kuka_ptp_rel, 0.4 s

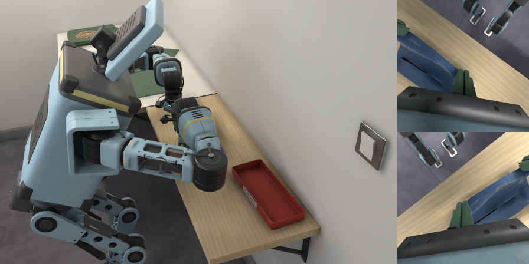R joints 112 36 -83 130 86 -86 -66, 370 -82 55, -1 17 -99, 36 92 15, 2. L joints 113 36 -83 129 86 -85 -65, 373 80 56, -1 -18 -98, -38 91 -16, 2. Torso joints 340. Base. Camera 119 -1259 936, 21 81 -55, 96 -28 -5

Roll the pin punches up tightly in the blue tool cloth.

R: PTP_REL {A1 -0.97, A2 3.28, A3 3.85, A4 -3.22, A5 3.20, A6 3.38, A7 7.87}
R: GRIP(2.1)
L: PTP_REL {A1 -0.08, A2 3.60, A3 2.75, A4 -3.03, A5 3.38, A6 4.28, A7 7.68}
L: GRIP(3.6)
SET_torso({t1 -0.9})
